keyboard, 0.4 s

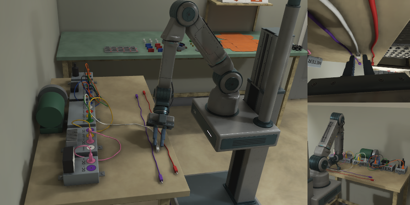R 59 757 1050, -6 64 -77, 98 18 7, 19. Base. Camera 1580, 2 48 88, 100 -5 0

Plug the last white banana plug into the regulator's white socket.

> f6 s1
